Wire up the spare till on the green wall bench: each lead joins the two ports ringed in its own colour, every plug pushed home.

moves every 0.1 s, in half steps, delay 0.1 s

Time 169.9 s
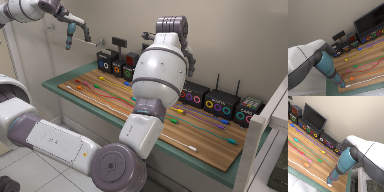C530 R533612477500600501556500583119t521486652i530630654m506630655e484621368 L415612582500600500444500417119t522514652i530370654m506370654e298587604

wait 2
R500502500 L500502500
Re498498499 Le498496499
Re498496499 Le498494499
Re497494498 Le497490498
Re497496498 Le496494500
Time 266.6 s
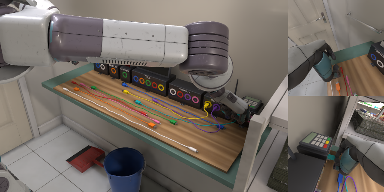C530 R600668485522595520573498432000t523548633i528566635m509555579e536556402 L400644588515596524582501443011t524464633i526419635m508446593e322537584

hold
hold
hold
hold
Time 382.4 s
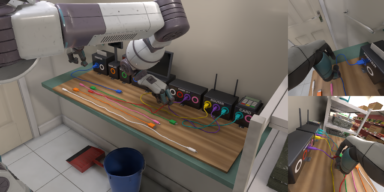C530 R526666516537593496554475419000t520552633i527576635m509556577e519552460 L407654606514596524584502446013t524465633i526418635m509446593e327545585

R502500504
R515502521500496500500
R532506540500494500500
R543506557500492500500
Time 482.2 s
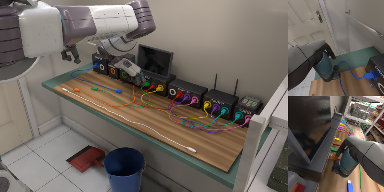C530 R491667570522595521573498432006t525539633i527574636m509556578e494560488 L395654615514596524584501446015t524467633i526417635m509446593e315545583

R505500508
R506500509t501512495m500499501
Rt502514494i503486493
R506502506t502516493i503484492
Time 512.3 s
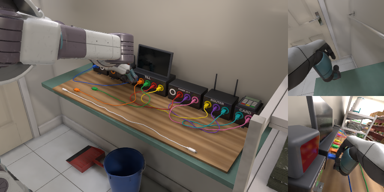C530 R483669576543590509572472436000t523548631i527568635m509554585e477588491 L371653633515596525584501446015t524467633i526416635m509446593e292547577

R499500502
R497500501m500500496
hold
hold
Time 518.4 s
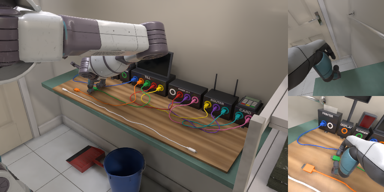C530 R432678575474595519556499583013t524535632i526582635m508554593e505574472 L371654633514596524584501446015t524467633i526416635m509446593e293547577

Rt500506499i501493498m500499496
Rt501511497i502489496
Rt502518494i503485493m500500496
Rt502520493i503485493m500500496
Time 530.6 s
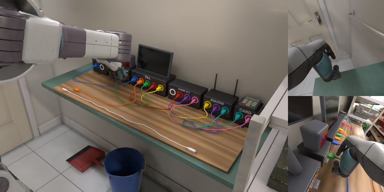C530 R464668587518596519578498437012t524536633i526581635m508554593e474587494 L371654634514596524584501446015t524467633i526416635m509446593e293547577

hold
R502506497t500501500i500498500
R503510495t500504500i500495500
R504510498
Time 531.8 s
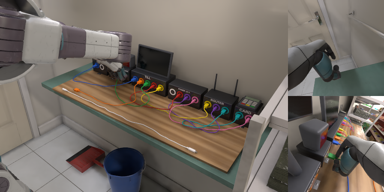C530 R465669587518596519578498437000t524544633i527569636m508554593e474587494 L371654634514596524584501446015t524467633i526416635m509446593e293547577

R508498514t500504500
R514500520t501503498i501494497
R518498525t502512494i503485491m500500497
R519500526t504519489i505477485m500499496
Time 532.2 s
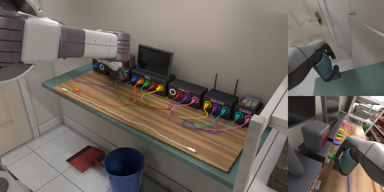C530 R466668589518596519578498437000t523547633i527569637m508555592e472586495 L371654633514596524584501446015t524467633i526416635m509446593e292547577

R517502522t504521488i505476484
Rm500500496
R516500519m500500496
R510500511m500500496
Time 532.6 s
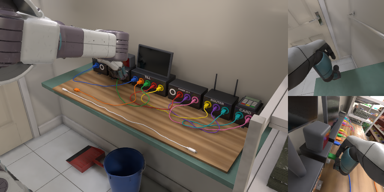C530 R466668589519596520577498436000t523549632i527569637m509554587e472586495 L370653633515596524584501446015t524467633i526416635m509446593e292547577

R502500501m500500496
R500500500
Rm500500496
hold
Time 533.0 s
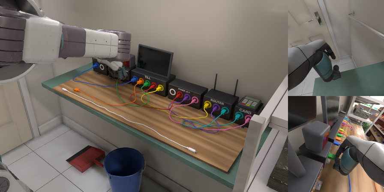C530 R466668589519596520577498437000t524549632i527568636m509554583e473586495 L371654634514596524584501446015t524467633i526416635m509446593e293547577

Rm500500497
R501500503t503518489i505478485m500501498 L499498497
R500500500t502511493i503486490m500500502 L499484478i500501500
R498500496t500497500i500501497m500500507 L499466455
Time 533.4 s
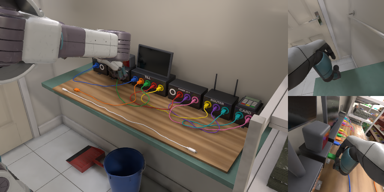C530 R466669588519596519577498437000t524549632i527568636m509555580e473586495 L371653632514596524584501446015t524467633i526416635m509446593e292546577

Rt500487503i499513499m500500511 L498450431e472480488
Rt499485503i498515499m500500510 L495440415
R498498496t499487501i498514501 L496434406
R498500496t500495499i499505500m500500503 L496436406497498501500
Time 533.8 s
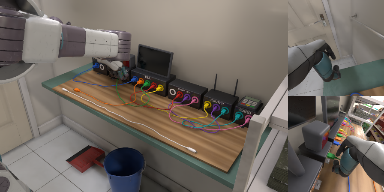C530 R465668588518596519578498437013t524535634i526582635m509554592e473586494 L370642616515596525584501446015t524467633i526417635m509446593e285543574

R499498497t500500499 L499440413499488502500
R499488497i500498500 L502444419500476500500
R494474491e516496493 L512454423500466500500
R487458478500502500500 L521462424500462500500e557486525
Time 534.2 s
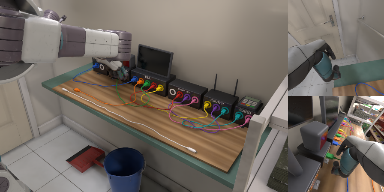C530 R464666587518596519578498437013t524534633i526582635m509554593e475586494 L370630599512596527591500458015t524467633i526417635m509446593e285541574

R487454445500512500500e544482482 L537474424499460502500e581488533
R493458416500522500500e558460477 L549484427499460502500e597492536
R519474399500530500500e569444472 L559494430499460502500e614484537
R545490399499534502500e570436470 L564500434499460502500e624466531
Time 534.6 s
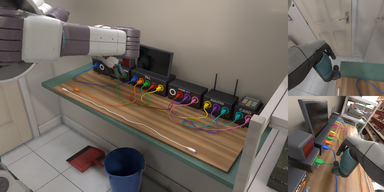C530 R463658572521596518570498428013t524534633i526581635m509554593e486579489 L379627584505595530599500485015t524467633i526417635m509446593e302539580

R563500400497538501500e567432466 L565500436499458502500e624462524
R567498402497538501500e563426466 L565500436500458500500e619464516
R565500401496538502500e559424465 L563500435500458500500e613470510
R564498403498538503500e559438457 L562502437500460500500e602486506
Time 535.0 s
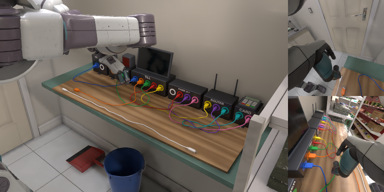C530 R476658552525596513549498413013t524534633i526582635m509554593e499565482 L391627571496595531599500513015t524467633i526417635m509446593e326532584

R564498403499538502500e558448451 L566512442500460500500e594508503
R563502400499538502500e552442452 L568526450500460500500e588526502
R565500401497538501500e550442449 L569542464500458500500e580536500
R567496405497538501500e553462436 L569552479498458499500e572540497
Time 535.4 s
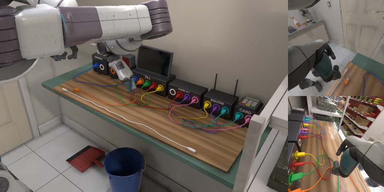C530 R488658532527596506525499403013t524534633i526582635m509554593e510553471 L404631561487595529592500540015t524467633i526417635m509446593e344535584

R566500404499538502500e557488422 L565562486498460499500
R565502401499538502500e558496413 L565564490500460500500
R565498401499536502500 L565564493501460498500
R564500403497536501500 L562566494501460498500
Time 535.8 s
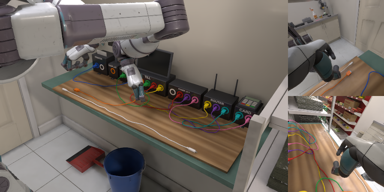C530 R502658512527596499500499400013t524534633i526582635m509554593e522551454 L416643559478595524576501565015t524467633i526417635m509446593e357545583

R564502403498536499500 L555568494501462498500
R563500405500536500500 L547566496501464498500
R563498405500536500500 L532562498501468498500
R563500405500536500500e532494402 L517552499501474498500
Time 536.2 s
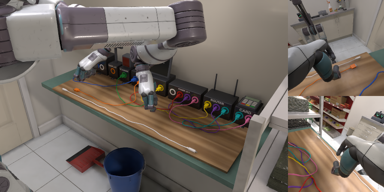C530 R514658492526596493475499403013t524534633i526582635m509554593e531551434 L426656558472594519558501582015t524467633i526417635m509446593e365555581

R562500402498536499500e526492403 L505532499
R561500404498536499500e523494401
R561500404500536500500e518506394
R562504406499534502500e512512395
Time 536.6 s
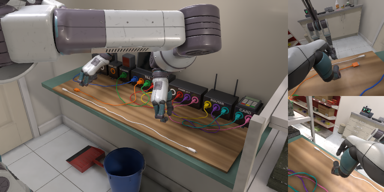C530 R527658472524596486451500413013t524534633i526581635m509554593e535550413 L426660557472594517553500585015t524467633i526417635m509446593e365558581

R557508415500532500500e508510411
R547514430500528500500 L502500501
R531528453498522499500
R516534477498516499500
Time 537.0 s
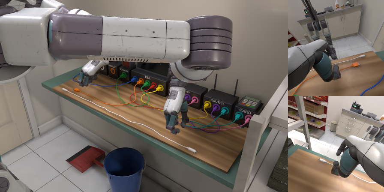C530 R537661457520596482434499424013t524534633i526582635m509554593e536552398 L426660557472594517553500585015t524467633i526417635m509446593e365558581

R506524494498510499500
R501510498
hold
hold
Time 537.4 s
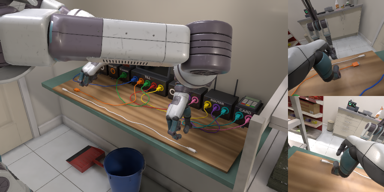C530 R537665456520596480431499427013t524534633i526582635m509554593e536554398 L426660558472594517553500585015t524467633i526417635m509446593e365558581

R500500500
hold
R505508496t500502500i500497500 L491506506500498500500
R512522488500502500500t500501499i500498499 L477516519
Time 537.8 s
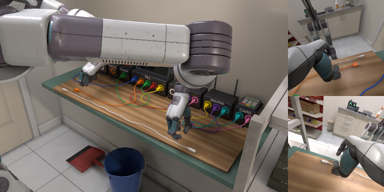C530 R538665456520596480431499427013t524535633i526581635m509554593e536554398 L426660558472594517552500585015t524467633i526417635m509446593e364558581

R522536479500504500500t501510496i502490496m500500497 L459528533500498500500
R530542474t500501500i500499500m500501500 L444536546500496500500
R529544476500504500500t500503499i500497499m500500499 L439542550
R519542481t501509497i501492497m500500498 L441546546500496500500e459512506
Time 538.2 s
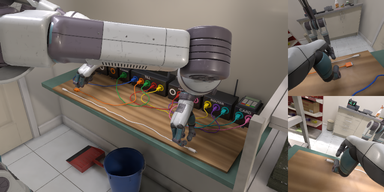C530 R543673451519596479429499429006t524539632i527576634m509555592e536558397 L416667566471594516550500586015t524467633i526417635m509446593e356561582

R511534490t500499501i500502501m500500501 L456548534
R506528494 L470548522
R503520499t499492504 L488544509500500500500
Rt499491505 L496538502
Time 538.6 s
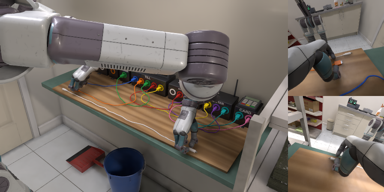C530 R544678450519596479429499430005t524541631i527578635m509555593e535561398 L409677571471595516549501587015t524467633i526417635m509446593e353565582

R502510497t500496503 L503524499
Ri499501501
Rt500496503 L500508500t499500501
R503506499500500500500
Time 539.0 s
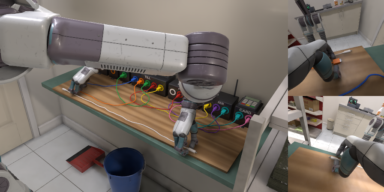C530 R544679450519596480429499430007t524539632i526578635m509555593e535561398 L409679571472595516549500587015t525467632i526417635m509446593e353566582

Lt498499501
Rt500496503
R504504500 Lt499497501i500503501
R505498503499496502500 Lt499496501i500504501
R505496503t500495503
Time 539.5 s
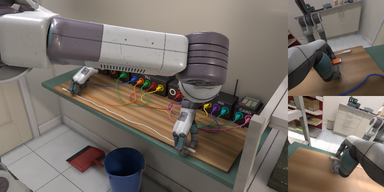C530 R544679450519596480429500429007t524539632i526579635m509555593e535561397 L409679571472595516549500587015t525467633i526418635m509446593e353566582

R506498506 Li500505500
Lt499496500i501505500
R502502504 Li501505500
R502504504 Lt499502500i501505500
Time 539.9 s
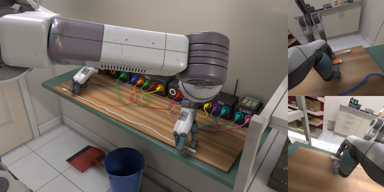C530 R545679450519596480430499428009t524538633i526579636m509555593e536561398 L409679571472595516549500587010t526465633i526423635m509446593e353566582

Li500505500
Li500505500
Li500504500
Rt499495503 Li501505500
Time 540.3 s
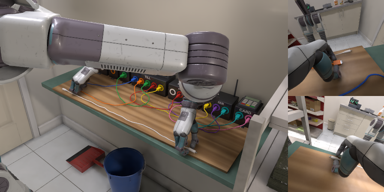C530 R545679450519596480430499428008t525538633i526579636m509555593e536561398 L409679571472595516549500587010t526467632i527428635m509446593e353566582

Lt499497500i501503499
Lt500489497i502510495m500500497
Rt499502501i500496500 Lt500481493i503516490m500501496
R501502503t500504500i501495500 Lt501480492i504519488
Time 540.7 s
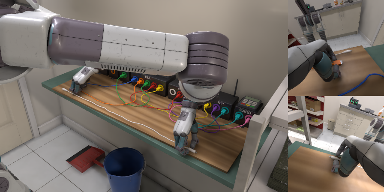C530 R545679450519596480430499428008t525539633i526578636m509555593e536561398 L409679571472595516549500587006t526464632i528429635m509446590e353566582

Ri501495500 Lt501479491i504521487m500500496
Rt499503500i501494500 Lm500500496
Rt499503500i500495500 Lm500500496
Rt499503500i500495500 Lm500500496
